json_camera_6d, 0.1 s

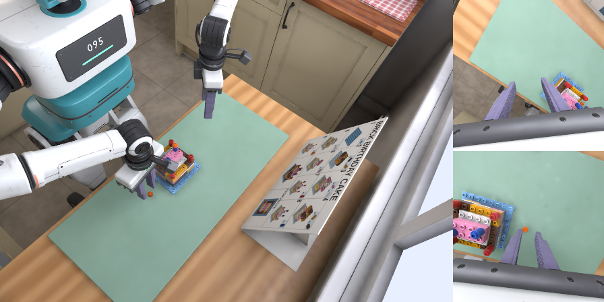R -226 108 859, -12 53 84, -49 70 -52, 30. L -58 -137 919, -12 54 83, 13 84 -53, 60. Base. Camera 866, 12 -53 -84
{"right": {"position": [-0.226, 0.108, 0.859], "rotation": [0.861, 0.476, -0.177, -0.493, 0.701, -0.516], "gripper": 0.030}, "left": {"position": [-0.058, -0.137, 0.919], "rotation": [0.984, -0.041, 0.171, 0.127, 0.840, -0.528], "gripper": 0.060}, "base": [0.000, 0.000, 0.000]}

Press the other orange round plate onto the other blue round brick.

{"right": {"position": [-0.222, 0.104, 0.865], "rotation": [0.824, 0.524, -0.213, -0.553, 0.665, -0.502], "gripper": 0.030}, "left": {"position": [-0.043, -0.152, 0.934], "rotation": [0.985, -0.044, 0.168, 0.127, 0.843, -0.522], "gripper": 0.060}, "base": [0.000, 0.000, 0.000]}
